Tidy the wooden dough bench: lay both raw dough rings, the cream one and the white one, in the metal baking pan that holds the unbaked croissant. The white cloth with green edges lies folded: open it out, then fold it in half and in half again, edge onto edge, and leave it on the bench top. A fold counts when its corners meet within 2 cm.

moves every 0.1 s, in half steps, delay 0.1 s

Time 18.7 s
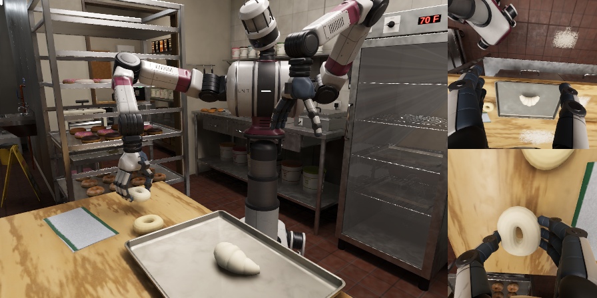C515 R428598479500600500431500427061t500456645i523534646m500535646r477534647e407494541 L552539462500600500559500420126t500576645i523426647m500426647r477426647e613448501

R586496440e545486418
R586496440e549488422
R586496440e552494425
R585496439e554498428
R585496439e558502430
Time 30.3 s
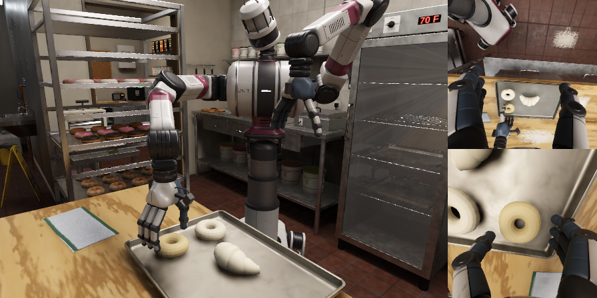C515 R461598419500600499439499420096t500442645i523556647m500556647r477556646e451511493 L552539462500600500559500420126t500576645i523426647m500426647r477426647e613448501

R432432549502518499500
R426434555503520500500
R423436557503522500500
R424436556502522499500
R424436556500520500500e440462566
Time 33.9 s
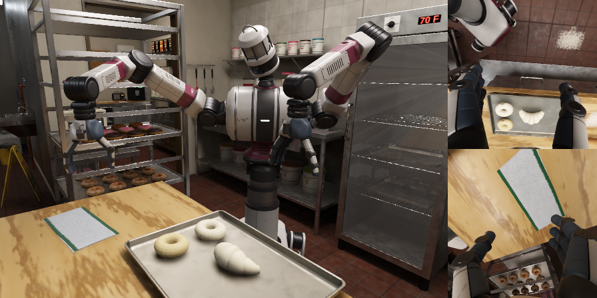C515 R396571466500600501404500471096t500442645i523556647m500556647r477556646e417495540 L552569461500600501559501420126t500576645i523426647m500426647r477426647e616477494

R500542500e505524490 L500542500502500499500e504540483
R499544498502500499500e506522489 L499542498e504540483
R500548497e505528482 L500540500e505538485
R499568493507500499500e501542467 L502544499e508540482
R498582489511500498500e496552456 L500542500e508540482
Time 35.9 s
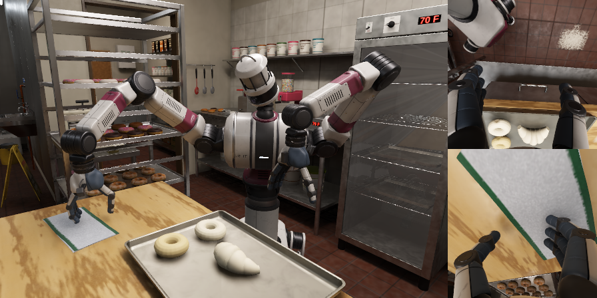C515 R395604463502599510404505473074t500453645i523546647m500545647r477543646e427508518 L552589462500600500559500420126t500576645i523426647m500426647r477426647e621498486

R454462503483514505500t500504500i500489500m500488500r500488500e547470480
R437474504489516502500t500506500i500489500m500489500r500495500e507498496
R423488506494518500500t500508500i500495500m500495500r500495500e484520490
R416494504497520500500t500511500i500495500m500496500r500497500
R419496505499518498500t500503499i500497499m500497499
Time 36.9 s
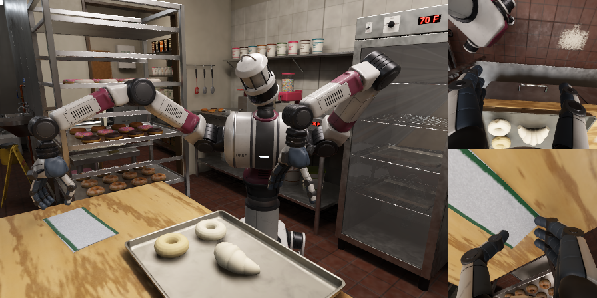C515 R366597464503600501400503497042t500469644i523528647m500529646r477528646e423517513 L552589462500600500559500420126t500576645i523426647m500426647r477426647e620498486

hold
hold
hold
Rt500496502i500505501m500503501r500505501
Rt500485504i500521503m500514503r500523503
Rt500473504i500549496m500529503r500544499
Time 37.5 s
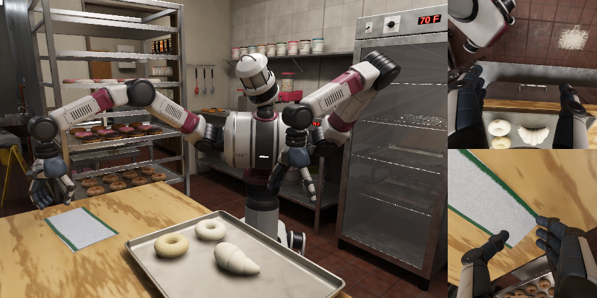C515 R366598464503600501400503497053t500464646i523537648m500535648r477537648e423517513 L552589462500600500559500420126t500576645i523426647m500426647r477426647e620498486

Rt500464500i500560486m500535500r500556489
Rt500467497i500549481m500530497r500548482
Rt500479496i500522488r500530483
Ri500512491r500515489
Rt500496498r500507494
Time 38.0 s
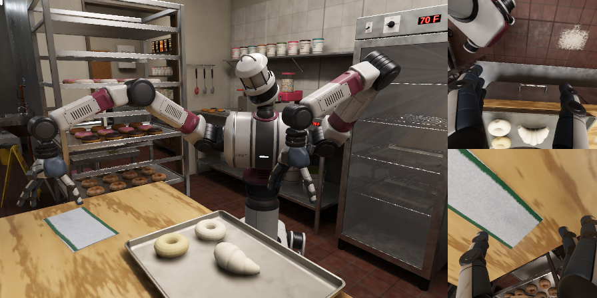C515 R366598464503600501400503497126t500427646i523596634m500573647r477598633e423517512 L552589462500600500559500420126t500576645i523426647m500426647r477426647e620498486

Rt500498499i500505496m500500499
Rt500508500m500491500
Rt500512500m500488500
Rm500488500
Rt500508499m500489500
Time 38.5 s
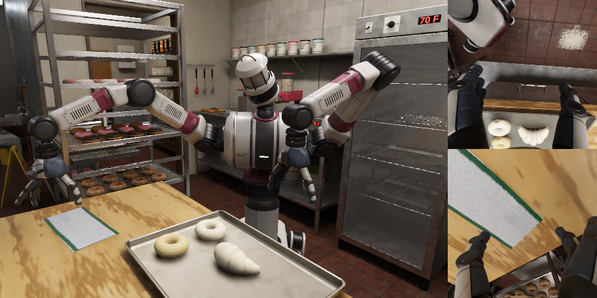C515 R366598464503600501400503497111t500434646i523602629m500564647r477602629e423517512 L552589462500600500559500420126t500576645i523426647m500426647r477426647e620498486

Rt500506499m500489500
Rt500506500m500489500
Rt500507500m500489500
Rt500507500m500489500
Rt500508500m500488500
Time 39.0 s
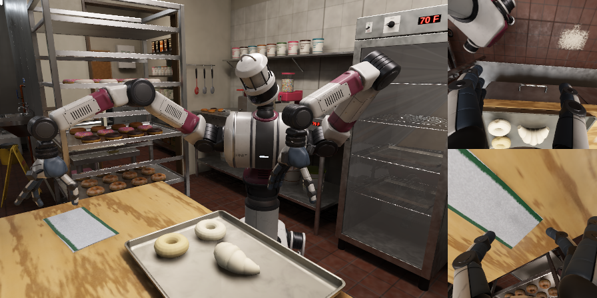C515 R366598464503600501400503497086t500443645i523602629m500548647r477602629e423517512 L552589462500600500559500420126t500576645i523426647m500426647r477426647e620498486

Rt500509500m500488500
Rt500509500m500488500
Rt500509500m500495500
Rt500509500m500496500
Rt500509500m500498500
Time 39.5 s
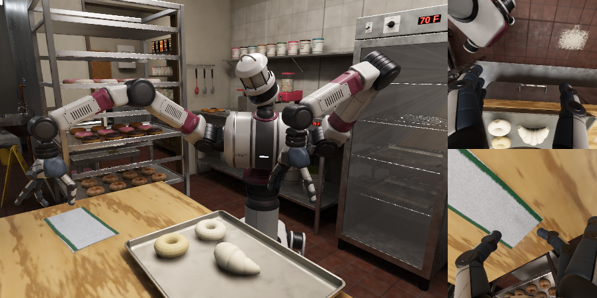C515 R366598464503600501400503497060t500456645i523602629m500533647r477602629e423517512 L552589462500600500559500420126t500576645i523426647m500426647r477426647e620498486

Rt500510500
Rt500502499m500494499
Rt500510498i500496503m500482496r500496504
Rt500502500i500500499m500499500r500501500
Rt500509499i500498502m500493498r500498502
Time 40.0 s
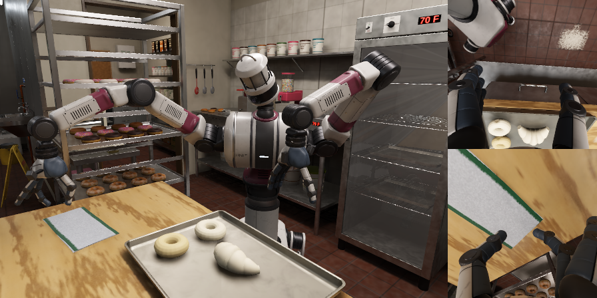C515 R366598464503600501400503497040t500465645i523600631m500522645r477602630e423517512 L552589462500600500559500420126t500576645i523426647m500426647r477426647e620498486

Rt500502501i500503498m500509502r500501499
Rt500501500m500507501
Rr500502498
R500502500
R500506500
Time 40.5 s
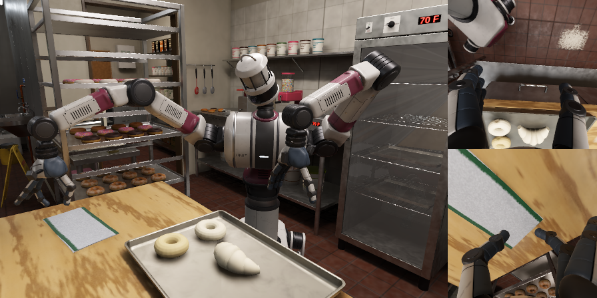C515 R366598464503600501400503497044t500468645i523603629m500530647r477601631e423517512 L552589462500600500559500420126t500576645i523426647m500426647r477426647e620498486

R499512498r500503497
R499518498
R497524500498500501500
R497530500
R497530500
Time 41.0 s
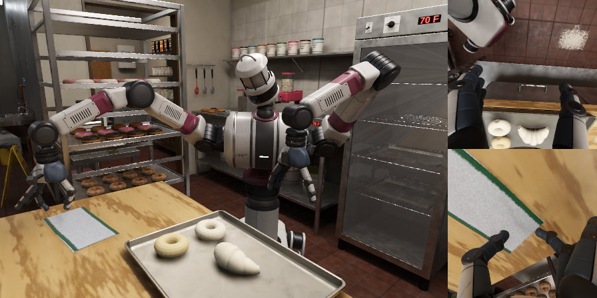C515 R365602464502600500400502497045t500467645i523603629m500531647r477601631e422518512 L552589462500600500559500420126t500576645i523426647m500426647r477426647e620498486

R497526500500502500500
R499520498
R500512500
R500506500
hold
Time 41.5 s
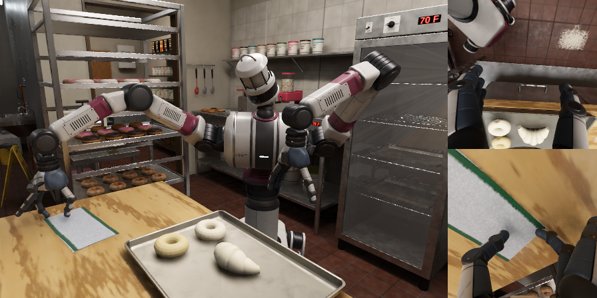C515 R365608464502600500400502498045t500467645i523603629m500531647r477601631e421520511 L552589462500600500559500420126t500576645i523426647m500426647r477426647e620498486

R500502500
hold
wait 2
R500502500
R500504500
R500506500
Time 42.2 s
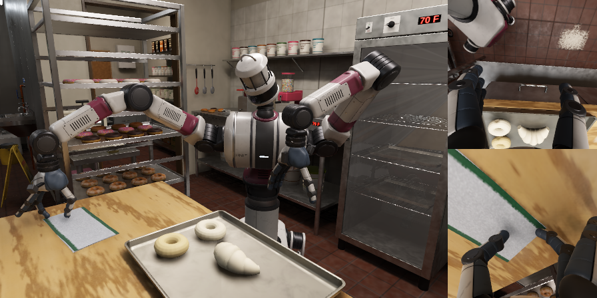C515 R365608464502600500400502498045t500467645i523603629m500531647r477601631e421520511 L552589462500600500559500420126t500576645i523426647m500426647r477426647e620498486

R500506500
R500508500
R500506500
R500506500500500500500
Rr500502498
R503506500t500504500i500498501m500495500r500501499
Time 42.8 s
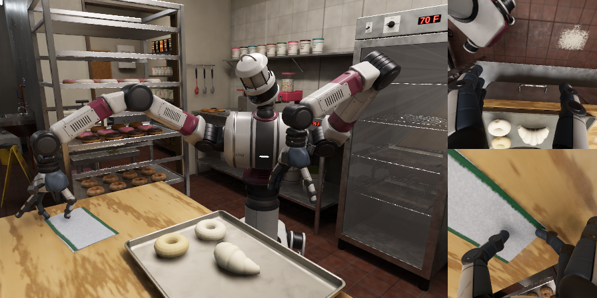C515 R365609464501600500400501498045t500467645i523603629m500530646r477601631e421521511 L552589462500600500559500420126t500576645i523426647m500426647r477426647e620498486

Ri500499500m500497501r500502498
R506506500t500503500m500496500r500502498
R506506500t500505499i500496503m500492499r500499500
R506506500500500497500t500505499r500496503
R506506500t500505499i500495504m500492499r500496504
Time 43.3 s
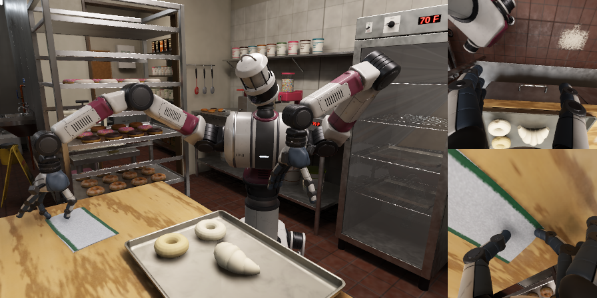C515 R366609464501600500400501498036t500472644i523600631m500526645r477597634e422520511 L552589462500600500559500420126t500576645i523426647m500426647r477426647e620498486

R506504500t500504500i500494504r500497502
R506504500t500504500i500494504m500495500
R506504500500500497500t500504500i500495504m500496500r500497502
R506506500t500504499i500496503m500496500r500495503
R506506500t500504499i500496503m500496500r500495503
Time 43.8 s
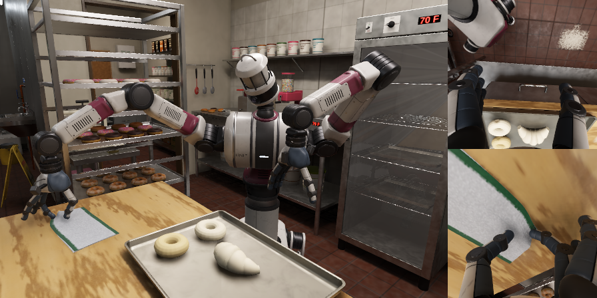C515 R367609464502600500400502498025t500477644i523593636m500519644r477592638e422520511 L552589462500600500559500420126t500576645i523426647m500426647r477426647e620498486

R507504499i500495503r500496502
R507506499t500503500i500495503m500497500r500496502
R506506500500500497500i500495503m500498500r500496502
R506504500t500502500i500496503m500498500r500496502
R506506500t500502500i500496502
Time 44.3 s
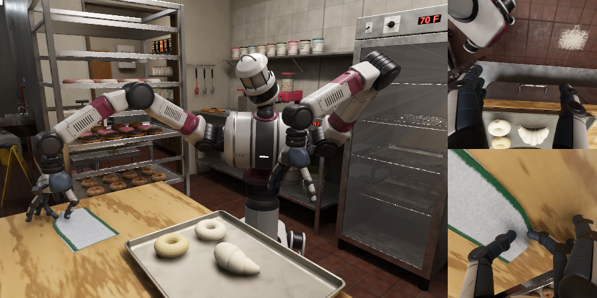C515 R368609464503600500400503498017t500481643i523586640m500515644r477585641e422519511 L552589462500600500559500420126t500576645i523426647m500426647r477426647e620498486

Ri500497502m500498501
Rt500502500m500498501
Rm500498501
Rt500502500m500498501
hold
R500504500t500501500i500502499r500502499
R497504500t500499501i500511494m500503502r500510494
R496504501t500494501i500515490m500508502r500513492
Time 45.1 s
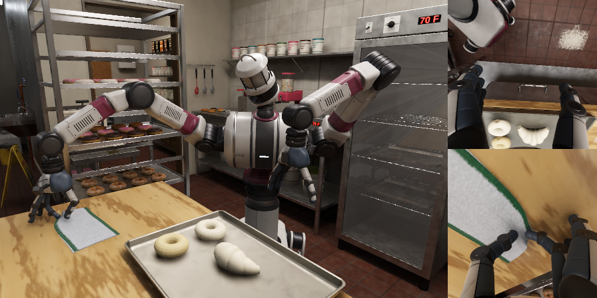C515 R369609464503600500400503498011t500483643i523583643m500512644r477583643e422519511 L552589462500600500559500420126t500576645i523426647m500426647r477426647e620498486

R494504500t500496501i500513491m500507502r500513491
R494504500t500491501m500513503r500511492
R494506500t500495501i500506495m500511503r500508493
R494504500t500490501m500517503
R494504500t500495500m500514503r500503498
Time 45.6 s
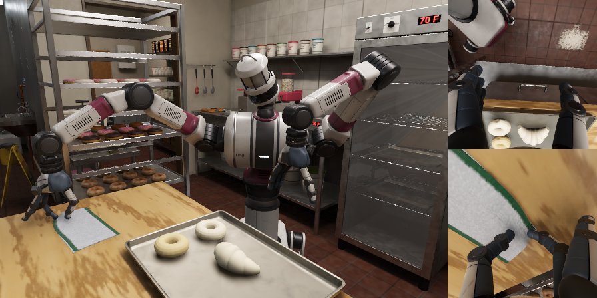C515 R368609464503600500400503498022t500477645i523596635m500517644r477600631e422520511 L552589462500600500559500420126t500576645i523426647m500426647r477426647e620498486

R494506500t500494500i500504497m500519503
R493506501t500499500i500504496
R493506501t500498500m500519502
R493506501i500503497
R493506501t500497500m500516502
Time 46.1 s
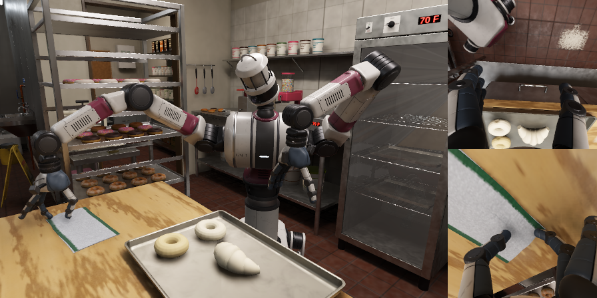C515 R366609464503600500400503498041t500471645i523600631m500529646r477603629e421520511 L552589462500600500559500420126t500576645i523426647m500426647r477426647e620498486

R493506501t500497500
Rm500509502
R497506500m500506501
R498506501m500504501
R498506501m500502501
Rm500501501
Rm500499501
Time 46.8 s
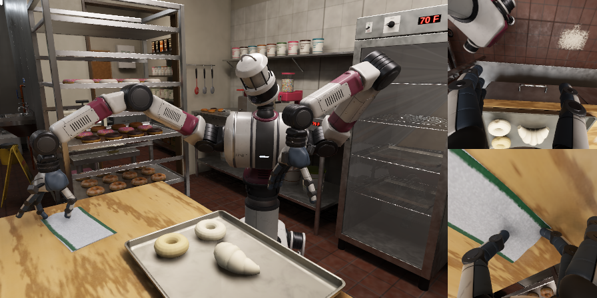C515 R365608464503600500400503498052t500468645i523602629m500538647r477603629e421521511 L552589462500600500559500420126t500576645i523426647m500426647r477426647e620498486

Rm500498501
Rm500497501
R501508502501500504500m500496500
R501510502501500510500m500495500
Rm500494500
R501504502m500494500
Rt500504499m500494498r500499501
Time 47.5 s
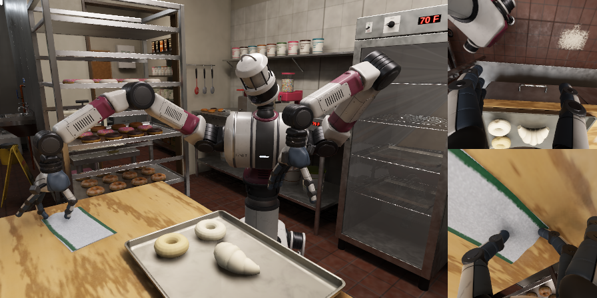C515 R365609464498600500400498498049t500468645i523602629m500535647r477603629e423519510 L552589462500600500559500420126t500576645i523426647m500426647r477426647e620498486

R500506500t500508498i500496504m500489497r500496503
Rt500508499i500494505m500491498r500494505
Rm500496500r500494505
Ri500494505r500494505
Ri500494504r500494504
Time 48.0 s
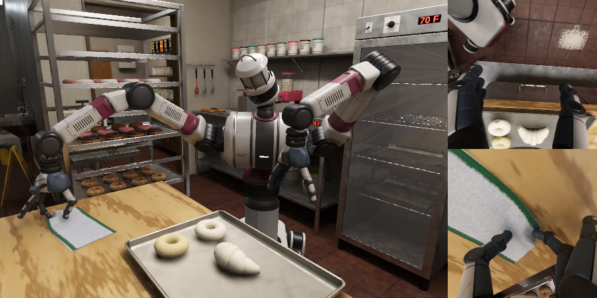C515 R365609464498600500400498498033t500474644i523597634m500525645r477598633e423519510 L552589462500600500559500420126t500576645i523426647m500426647r477426647e620498486

Ri500497502r500498502
Rt500501501i500501499m500501501
Rm500502501r500502498
Rt500500501i500503497r500502498
R498504501t500498500i500505496r500504497
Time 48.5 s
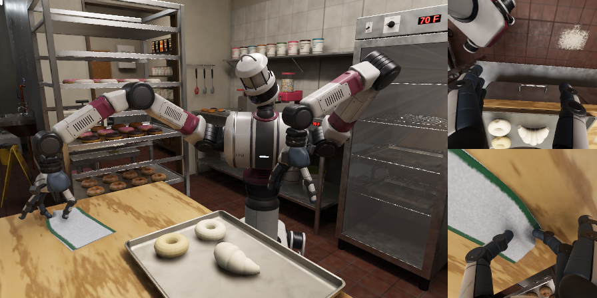C515 R365609464498600500400498498032t500475644i523595636m500525646r477594637e423519510 L552589462500600500559500420126t500576645i523426647m500426647r477426647e620498486

Rt500492500i500507494m500506500
R496504501t500495500m500502500
Rt500490501i500504497m500508501r500504496
Rt500494501m500504501r500504496
R498506501t500488501m500510501
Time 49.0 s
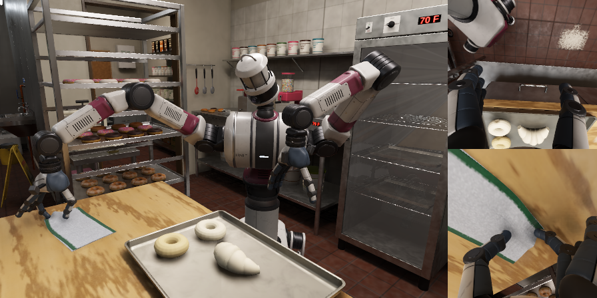C515 R365609464498600500400498498042t500470645i523603629m500529646r477597634e422519510 L552589462500600500559500420126t500576645i523426647m500426647r477426647e620498486

R497506500500500497500t500493500m500505500r500507494
R497504500t500488500m500511500
Rt500490500m500510500
R498504501t500491500r500502498
Rt500495500m500508501
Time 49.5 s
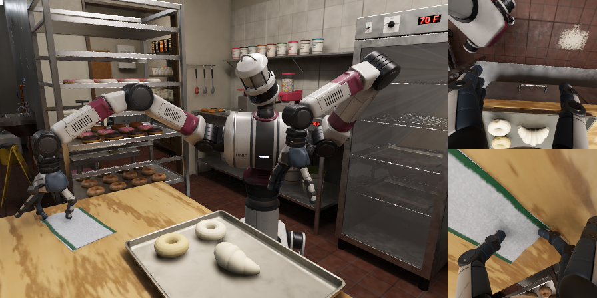C515 R364609464499600500400499498059t500459645i523603629m500537646r477603629e422520510 L552589462500600500559500420126t500576645i523426647m500426647r477426647e620498486

Rt500503500m500496500r500499501
Rt500512499i500497502m500485498r500496503
Rt500520498i500495504m500474495r500494505
Rt500522496i500494505m500471492r500494505
Rt500516497i500494505m500482496r500494505
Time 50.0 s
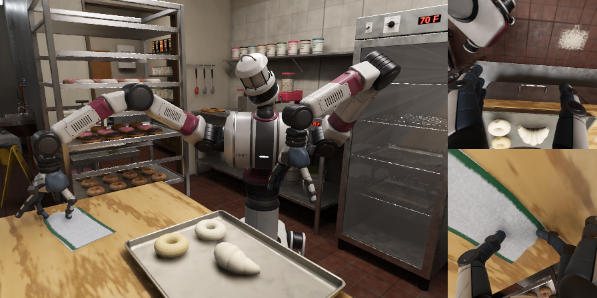C515 R364609464499600500400499498046t500464644i523599632m500527644r477599632e422520510 L552589462500600500559500420126t500576645i523426647m500426647r477426647e620498486

Rt500510499i500494505m500494500r500494505
Rt500504501i500493505m500502504r500493505
Rt500501502i500493505m500505504r500493505
Ri500496502r500498502
hold
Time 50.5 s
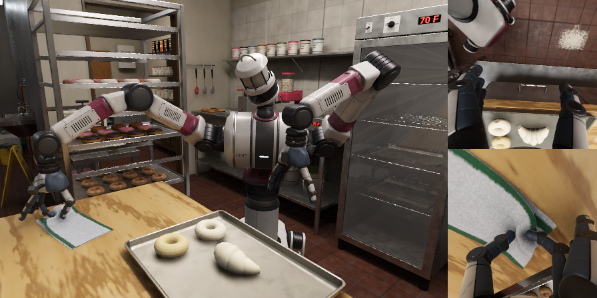C515 R364609464500600500400500498017t500479643i523590639m500514644r477590639e422520510 L552589462500600500559500420126t500576645i523426647m500426647r477426647e620498486

R500500500i500502499m500502502r500504497
R500498500i500503498r500506495
R500496500t500499501i500504497m500502501r500508494
R500494500t500500501i500507495r500508494
R500490500i500509493r500507494
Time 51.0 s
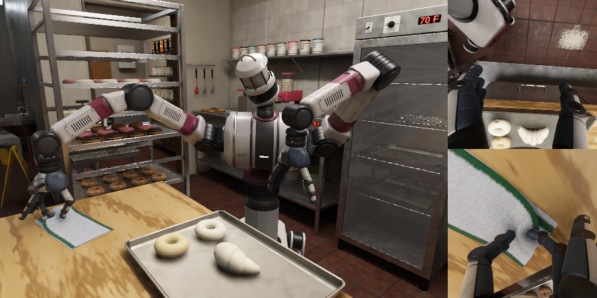C515 R364608464500600500400500498020t500478644i523590640m500517646r477593637e422520511 L552589462500600500559500420126t500576645i523426647m500426647r477426647e620498486

R499490498t500498501i500514489m500506501r500508493
R500492500t500489500m500514501r500507494
R500496500t500483500m500519501r500508493
Ri500504497m500515500r500504496
hold
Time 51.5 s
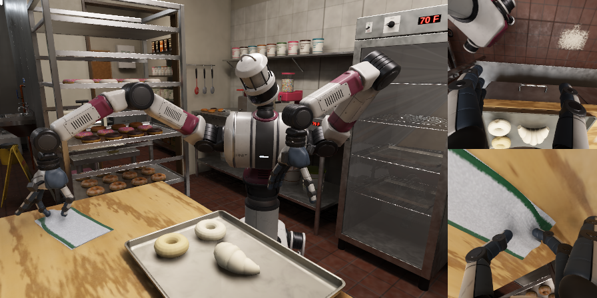C515 R364606464499600500400499498040t500471645i523601630m500528647r477601631e422519511 L552589462500600500559500420126t500576645i523426647m500426647r477426647e620498486

R500500500i500500499
Rt500501500m500499500
Rt500505500m500495500
Ri500501500
Rt500505500m500495500
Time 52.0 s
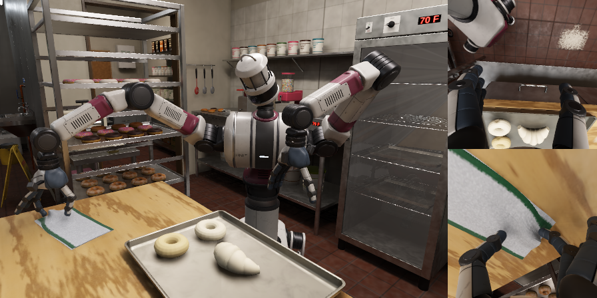C515 R364606464499600500400499498054t500463645i523602629m500535647r477602629e422519511 L552589462500600500559500420126t500576645i523426647m500426647r477426647e620498486

Rm500496499
Rt500510498i500496504m500485496r500497503
Rt500503499i500499501m500495499r500500501
Rt500509498i500497502m500489498r500496503
Rt500498501i500501499m500506502r500501499
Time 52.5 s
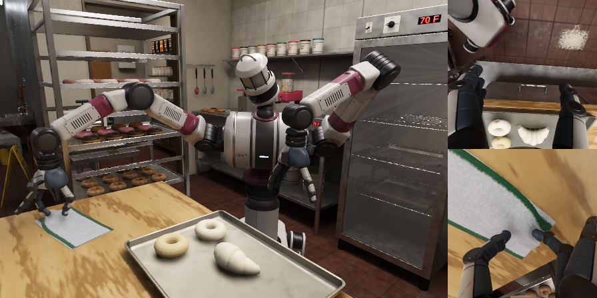C515 R364606464499600500400499498034t500472644i523601630m500523645r477602630e422519511 L552589462500600500559500420126t500576645i523426647m500426647r477426647e620498486

Rt500497501r500502498
Rr500504496
Ri500501499r500504496
Rr500504496
Rr500504496
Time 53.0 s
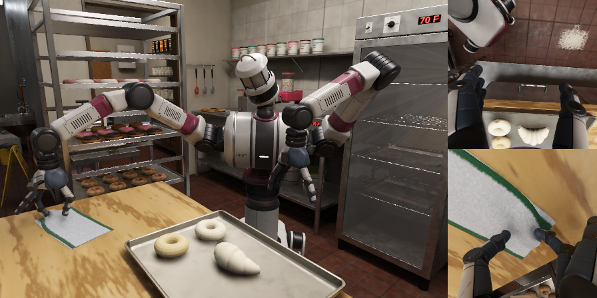C515 R364606464499600500400499498041t500470645i523602629m500529646r477599633e422519511 L552589462500600500559500420126t500576645i523426647m500426647r477426647e620498486

hold
R497502500
R497506500500500503500
R497508500r500504496
R497508500500500503500
R494508500500500503500
R496506501r500504496
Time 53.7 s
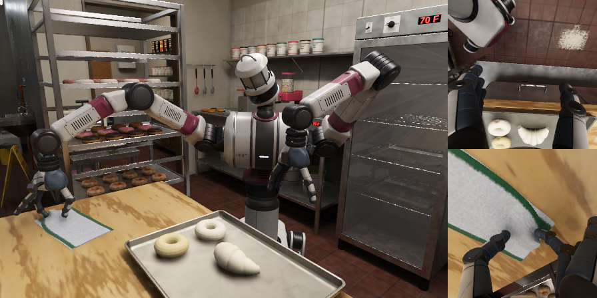C515 R363608464498600500400498498041t500470645i523602629m500529646r477598633e422520510 L552589462500600500559500420126t500576645i523426647m500426647r477426647e620498486

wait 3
R500502500r500504496
R500504500
R500504500
R500506500t500500501m500499500r500505496
R502504499t500502500m500497500
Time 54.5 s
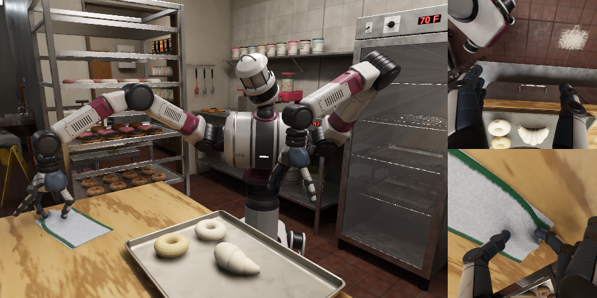C515 R363609464497600500400497498041t500470645i523602629m500529646r477598633e422520510 L552589462500600500559500420126t500576645i523426647m500426647r477426647e620498486

R503504500t500505499i500495504m500492498r500502499
R504504499t500505499i500494505m500491498r500497503
R504504499t500505499i500494505r500494505
R503502500t500505499i500494505m500495499r500493505
R503502500t500505500i500494505m500496500r500495504
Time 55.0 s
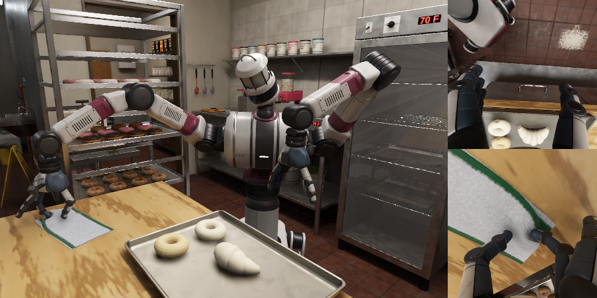C515 R364609464497600500400497498029t500474644i523597633m500521645r477598634e422519510 L552589462500600500559500420126t500576645i523426647m500426647r477426647e620498486

R503504500i500493505r500497502
R504504499t500504500i500494504m500497500
R503502500t500504500i500497502m500497500
R503502500i500497502m500497500r500498501
R503504500t500503500i500497502m500497500r500496502
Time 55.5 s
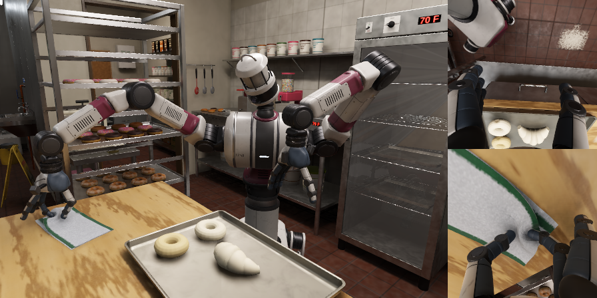C515 R365609464497600500400497498018t500480644i523589639m500516645r477592638e423518510 L552589462500600500559500420126t500576645i523426647m500426647r477426647e620498486

R504504499t500503500m500497500
R504504499t500503500m500497499r500496502
R504502499t500503500m500497499r500495503
R503502500t500503500m500497499r500495503
hold
